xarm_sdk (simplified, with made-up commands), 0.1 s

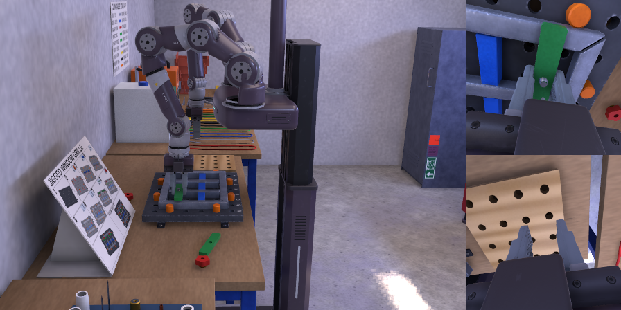R 224 -411 127, 0 0 -100, 0 -100 0, 35. L 268 141 77, 1 0 -100, 100 1 1, 26. Base. Camera 161 1751 692, -4 -96 -29, -100 4 2
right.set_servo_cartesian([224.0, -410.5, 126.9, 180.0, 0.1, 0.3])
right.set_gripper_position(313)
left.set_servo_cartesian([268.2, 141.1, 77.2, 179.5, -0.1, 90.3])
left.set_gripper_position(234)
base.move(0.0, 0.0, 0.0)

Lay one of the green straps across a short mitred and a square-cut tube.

right.set_servo_cartesian([223.5, -410.6, 126.7, 180.0, 0.1, 0.2])
left.set_servo_cartesian([264.6, 141.8, 78.7, 179.7, -0.1, 90.3])
left.set_gripper_position(141)
base.move(-0.1, 0.0, 0.0)
